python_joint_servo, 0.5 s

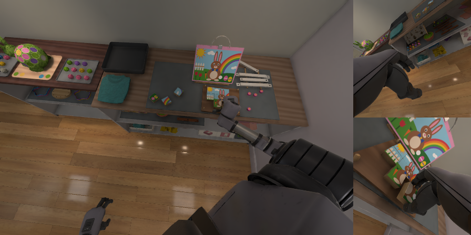R joints -28 33 111 -13 -78 60, 277 -521 67, -24 -24 -94, 68 -73 0, 46, tips 15 16 124, 23 77 125, 5 77 125, -12 42 56, -28 39 51. L joints -51 54 133 29 -35 6, 259 332 96, 0 0 -100, -85 53 0, 60, tips 15 -9 124, 24 -84 126, 5 -84 126, -11 -40 66, -27 -38 59. Torso joints 600. Base. Head -39 69. Camera 203 -36 828, 28 -23 -93, -63 -77 0
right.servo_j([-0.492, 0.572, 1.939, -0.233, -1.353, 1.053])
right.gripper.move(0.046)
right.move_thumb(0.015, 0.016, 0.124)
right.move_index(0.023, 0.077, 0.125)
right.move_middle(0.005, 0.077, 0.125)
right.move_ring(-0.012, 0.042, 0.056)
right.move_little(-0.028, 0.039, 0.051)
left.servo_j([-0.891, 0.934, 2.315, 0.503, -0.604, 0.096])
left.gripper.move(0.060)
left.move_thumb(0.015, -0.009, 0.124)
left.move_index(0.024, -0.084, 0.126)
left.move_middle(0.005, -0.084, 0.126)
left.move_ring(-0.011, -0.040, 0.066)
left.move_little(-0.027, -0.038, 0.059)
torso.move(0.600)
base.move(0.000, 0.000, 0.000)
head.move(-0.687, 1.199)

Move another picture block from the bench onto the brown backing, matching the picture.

right.servo_j([-0.440, 0.487, 1.836, -0.302, -1.309, 1.014])
right.gripper.move(0.031)
right.move_thumb(0.016, 0.034, 0.121)
right.move_index(0.022, 0.069, 0.124)
right.move_middle(0.005, 0.068, 0.123)
right.move_ring(-0.011, 0.041, 0.056)
right.move_little(-0.027, 0.039, 0.051)
left.servo_j([-0.889, 0.931, 2.315, 0.505, -0.606, 0.093])
